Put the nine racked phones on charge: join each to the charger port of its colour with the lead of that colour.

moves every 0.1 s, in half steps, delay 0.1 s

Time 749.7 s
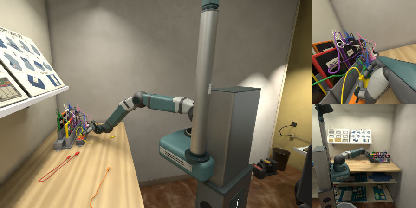C512 R367615519412545483478494597010t521529608i519563608m507545562e480540468

Rt498501499i499501500m500499506
R504498499t497497499i498505500m500500507
R520486502500502500500m500500506
R536472508500504500500t498497500m500500506
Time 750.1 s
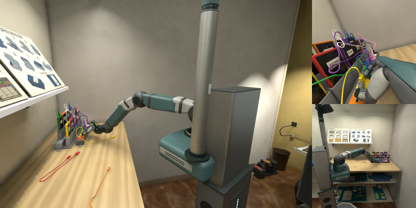C512 R367615519412545483478494597013t519527606i517566607m507544568e480540468

R549462516502504499500i500501500m500499505
R556462525501506498500t499501500
R560470545504508493500t500505499i501496499m500500501
R562480565507508489500t500503500i500497500m500500501
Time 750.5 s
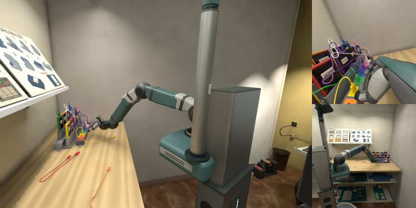C512 R380607525413548488483493598014t517526606i517568607m507543573e485525470

R564488579508508485500t501505498i501495498m500500499
R565492583507510483500t500499500i500500501m500500501
R567492582508508485500t500503499i500496499m500500499
R571492581510508484500t500498501i500502501m500500501
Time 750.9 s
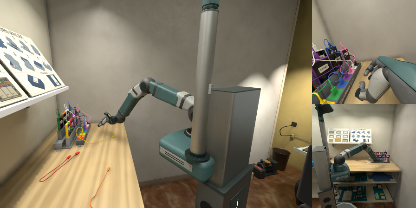C512 R394605542418557497489488599010t517529606i518565607m507543574e492519477

R573492580507508483500
R574492580507508483500
R577492575507508483500
R581492574505508482500
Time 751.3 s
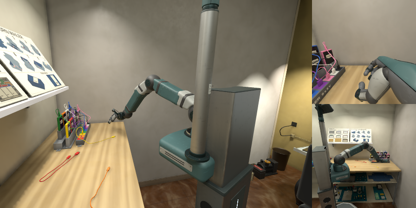C512 R408604557425566505492484598012t517528606i518566607m507543574e497517482

R584492571505508482500
R586492568505508482500
R587492566503508482500
R588492563503508482500
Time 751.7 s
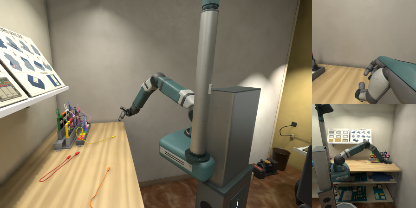C512 R428602574436576512496481598012t517528606i518566607m507543574e507512488

R590494561503506482500
R591492560503506482500
R595492557503506482500
R595492552501506483500
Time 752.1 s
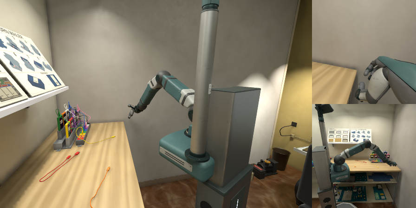C512 R448601586447583516498479598012t517528606i518566607m507543574e515509492

R596494548501506483500
R598492547501506483500
R601492544499506482500
R602492540499504482500
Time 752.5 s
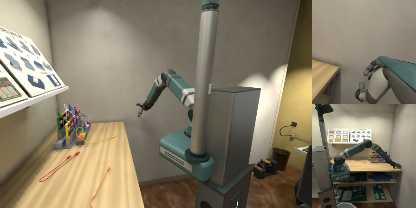C512 R469600596459589518500480598012t517528606i518566607m507543574e524507495

R603494536499504482500
R602494534497504484500
R604492531497504484500
R605492529497504484500
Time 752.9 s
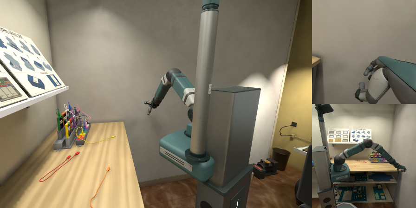C512 R492599604471594518500481598012t517528606i518566607m507543574e532505497

R606494524495504485500
R607494522495504483500
R608492517495502485500
R609492515495504485500
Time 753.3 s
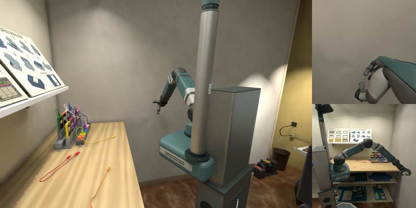C512 R512598608481597516501484599012t517528606i518566607m507543574e539504498

R608492511493502485500
R609494509493502485500
R610494504493502485500
R611494500492502486500
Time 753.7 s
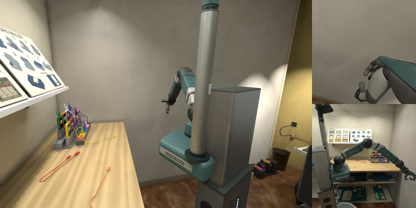C512 R535596610492599512501488599012t517528606i518566607m507543574e548503499

R610494496492502486500
R609494494492502488500
R610494490492502488500
R607494486490502488500
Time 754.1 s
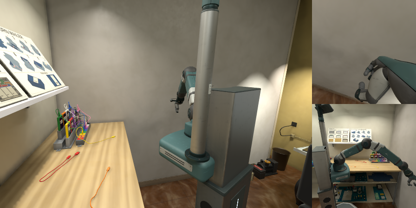C512 R561595608503600505502495600012t517528606i518566607m507543574e559502499

R592494487491500490500
R572496489493500492500
R539498492
R514498498
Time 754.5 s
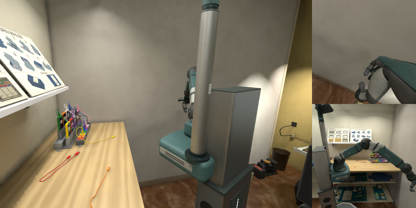C512 R576594606509600500502500600012t517528606i518566607m507543574e564502498

hold
R502500499
B499500500
B490500500
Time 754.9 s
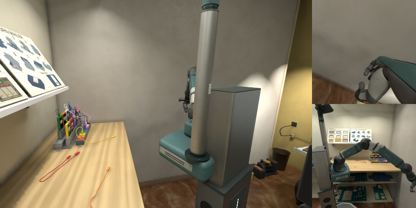C512 R577594605509600500502500600012t517528606i518566607m507543574e564502498

B475500500
B461500500
B453500500
B454500500
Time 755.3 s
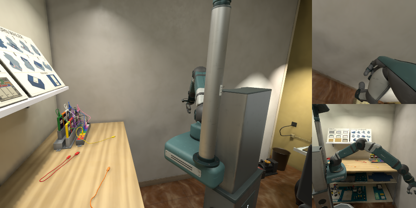C512 R586594594509600500502500600012t517528606i518566607m507543574e573502487

B462500500
B478500500
B493500502
B501500509
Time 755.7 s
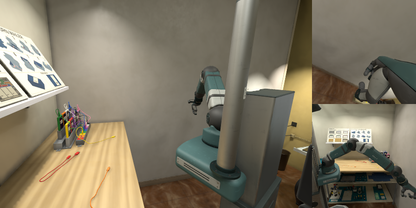C512 R593593585509600500502500600012t517528606i518566607m507543574e580502478

B502500520
R499498498 B501500531
B500500541
B500500549
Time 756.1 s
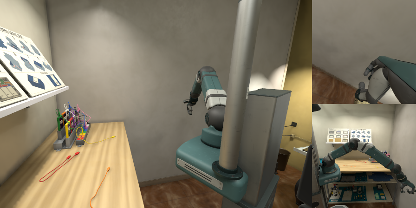C512 R575594586509600501493500600012t517528606i518566607m507543574e573502478

R498500500 B500500557
B500500563
B500500570
B500500575
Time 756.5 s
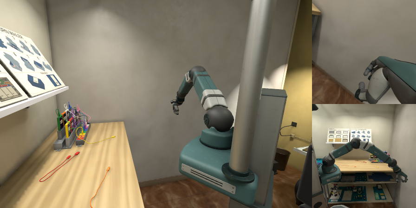C512 R545594583508600502478500597012t517528606i518566607m507543574e562502476

R498500500 B500500578
B500500579
B500500581
B500500580
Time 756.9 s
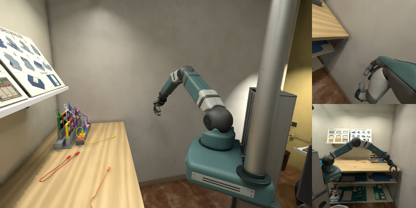C512 R502594570508600504455500589012t517528606i518566607m507543574e543502470

B500500578
B500500574
B500500571
B500500565
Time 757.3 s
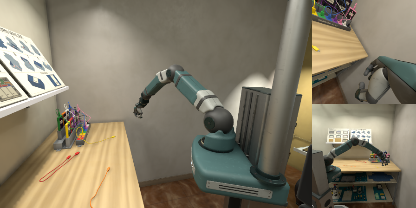C512 R460594544506600506434500575012t517528606i518566607m507543574e524502457

B500500557
R502500501 B500500548
B500500540
B500500531
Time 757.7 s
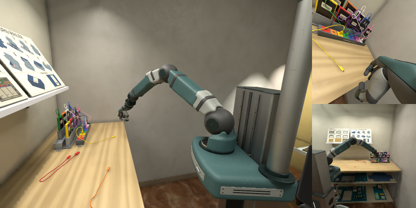C512 R441594527506600507424500565012t517528606i518566607m507543574e517502450

R500500500 B500500521
R502500501 B500500511
B505500503
R502500501 B518500500
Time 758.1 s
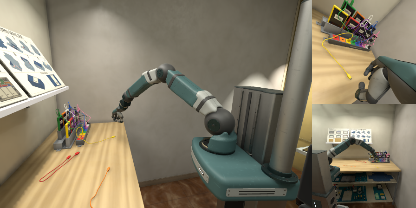C512 R434594519505600507421500561012t517528606i518566607m507543574e513502445

B532500499
R493504500 B539500500
B535500500
B521500500
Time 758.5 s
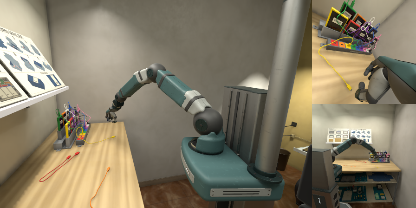C512 R420594519505600507421500561012t517528606i518566607m507543574e502502445

hold
hold
hold
hold
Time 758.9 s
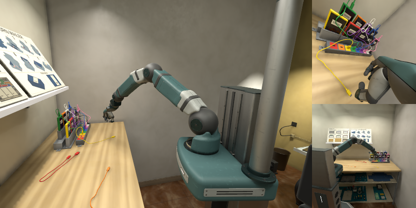C512 R418594519505600507421500561012t517528606i518566607m507543574e496502445

hold
hold
E497500
E481500
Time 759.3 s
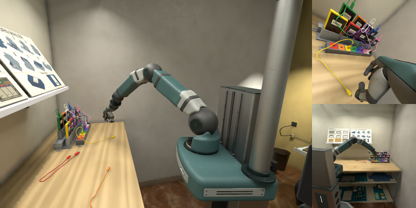C512 R417594519505600507421500561012t517528606i518566607m507543574e496502445

E452500
E417500
E387500
E368500
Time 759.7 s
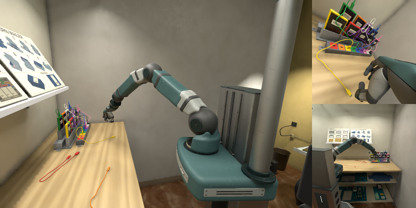C512 R417594519505600507421500561012t517528606i518566607m507543574e496502445

E364500
E374500
E398500
E433500
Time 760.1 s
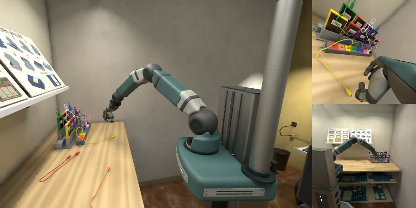C512 R417594519505600507421500561012t517528606i518566607m507543574e496502445

hold
hold
hold
hold
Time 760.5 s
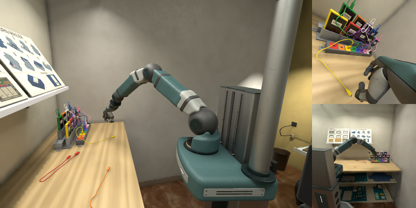C512 R417594519505600507421500561012t517528606i518566607m507543574e496502445

hold
hold
R508520504499504503500
R518544509497510505500
R527566512496514506500
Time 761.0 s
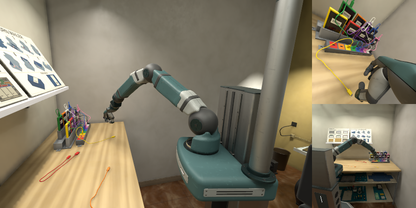C512 R419598519504600506423499564012t517528606i518566607m507543574e496503446

R530576515496516508500
R525576511496514508500
R517570507497510505500
R510560505
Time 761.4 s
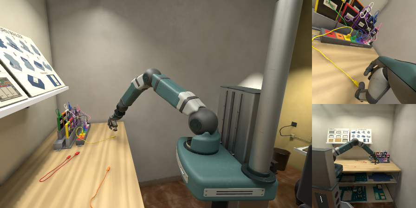C512 R424612522500600503429498571012t517528606i518566607m507543574e496508449

R505548503
R500526500
hold
hold
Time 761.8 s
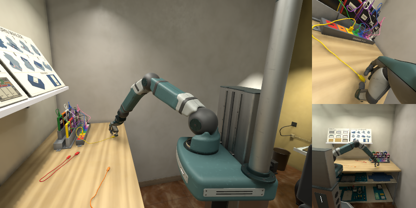C512 R424621522500600503430498572012t517528606i518566607m507543574e494514452

hold
hold
R493508511t500501500i500499500
R486518522500502500500t500503499i500497499m500500498
R486524522t500501500i499500500m499500500
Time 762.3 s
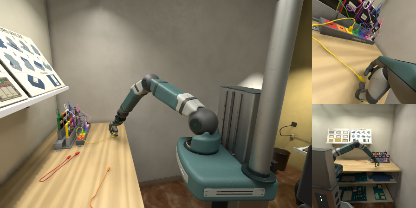C512 R423622524500600503430498572011t517529606i518565607m507543574e494517453

R490524514t500503499i500498499m500500499
R496524506t500499500i500500501m500500501
R499522503t500502500i500497500m500500499
R498514501t500503499i500497499m500500497
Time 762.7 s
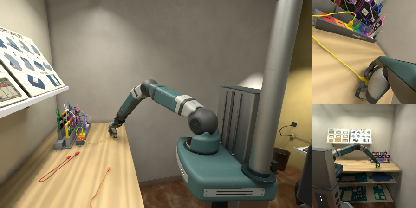C512 R421628526500600503431498572009t517530606i518564607m506543573e492523455

R500506500t500500501i500499500m500500501
Rt500502500i500498500m500501500
Rt500503500i500497500m500500497
Rm500500497
Ri501497499m500500497
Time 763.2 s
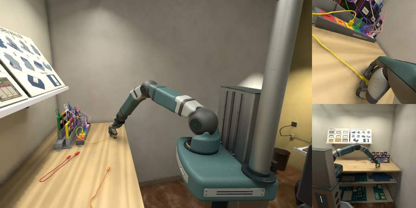C512 R421628526499600503431497572004t517533605i518561607m506544571e492523455

Rt500502500m500500497
Ri500498500
Rt501502500i500498500m500500497
Rm500500497
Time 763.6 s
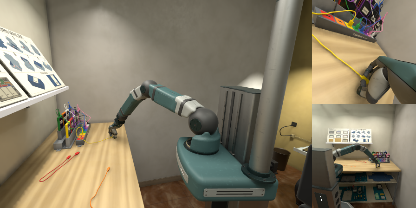C512 R421628526499600503431497572002t517535605i519559606m506544567e492523455

Rt501503500i500497500m500500497
R500500500
Rm500501498
R502500499t500503499
